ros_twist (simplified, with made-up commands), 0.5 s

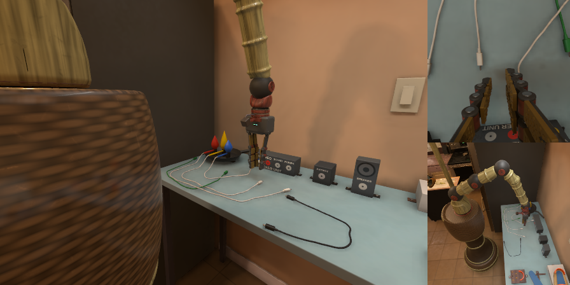R 618 -144 64, 1 0 -100, 23 97 0, 21. Base. Camera -72 -387 322, 82 52 -24, 54 -84 0

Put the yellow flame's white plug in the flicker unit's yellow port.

twist: {linear: {x: -0.085, y: -0.036, z: -0.018}, angular: {x: 0.00, y: -0.01, z: -0.04}}
gripper: {position: 0.021}
cmd_vel: {linear: {x: 0.000, y: 0.000}, angular: {z: 0.000}}
